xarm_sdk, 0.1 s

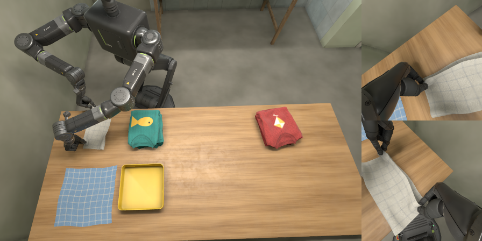R 386 -35 42, -16 49 -86, 73 -52 -43, 0, tips 12 39 125, 17 51 125, 6 45 63, -10 43 56, -22 42 51. L 595 68 44, -27 36 -90, -53 72 44, 0, tips 20 -43 125, 17 -52 126, 6 -45 63, -10 -43 56, -22 -42 51. Base. Camera 638 715 1074, -37 -20 -91, -47 88 -1
right.set_servo_cartesian([385.6, -34.9, 41.8, -153.1, -16.0, 46.6])
right.set_gripper_position(0)
right.move_thumb(11.9, 39.4, 124.6)
right.move_index(16.7, 50.8, 125.4)
right.move_middle(6.4, 45.0, 63.0)
right.move_ring(-10.1, 42.8, 56.1)
right.move_little(-21.8, 41.7, 50.7)
left.set_servo_cartesian([594.8, 67.8, 44.0, 153.7, -0.1, -143.4])
left.set_gripper_position(0)
left.move_thumb(20.2, -42.7, 124.7)
left.move_index(16.7, -52.1, 125.8)
left.move_middle(6.1, -44.7, 62.7)
left.move_ring(-10.2, -43.2, 55.8)
left.move_little(-22.0, -42.2, 50.6)
base.move(0.0, 0.0, 0.0)

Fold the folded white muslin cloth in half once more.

right.set_servo_cartesian([385.5, -34.3, 35.2, -153.1, -16.0, 46.6])
right.set_gripper_position(1)
right.move_thumb(17.6, 61.7, 115.4)
right.move_index(20.9, 30.0, 115.8)
right.move_middle(6.5, 45.1, 63.0)
right.move_ring(-10.6, 42.4, 55.7)
right.move_little(-21.4, 41.7, 50.6)
left.set_servo_cartesian([591.9, 74.3, 35.2, 152.9, -0.2, -143.4])
left.move_thumb(17.9, -64.1, 115.3)
left.move_index(20.5, -30.0, 115.8)
left.move_middle(6.1, -44.7, 63.1)
left.move_ring(-10.2, -42.9, 55.8)
left.move_little(-21.4, -41.3, 51.3)
base.move(0.0, 0.2, 0.0)
